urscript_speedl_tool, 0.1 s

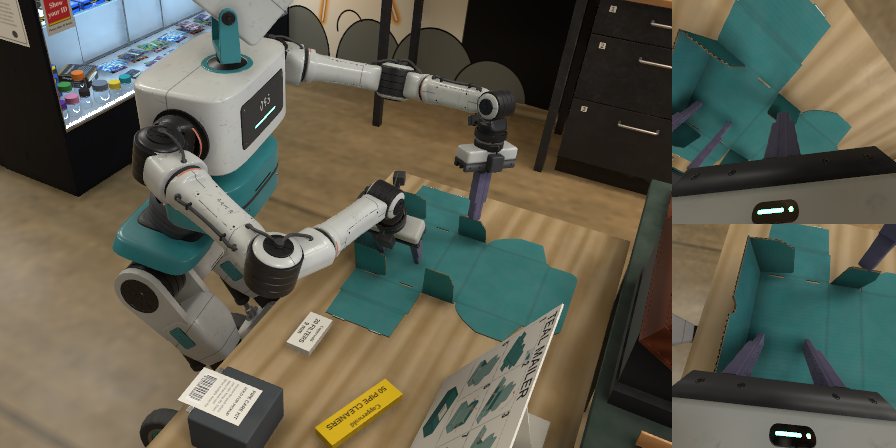R 179 920 1138, 24 86 45, 89 0 -46, 72. L 349 861 1212, -4 99 -14, 93 9 37, 0. Base. Camera 939, 2 60 80, 100 -4 0

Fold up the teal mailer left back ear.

speedl(in_tool([0.000, 0.000, 0.000, 0.00, 0.00, 0.00]), a=5) # right
rq_move(111) # right
speedl(in_tool([-0.048, -0.036, 0.105, 0.07, -0.27, 1.83]), a=5) # left
rq_move(254) # left
set_base([0.000, 0.000, 0.00])
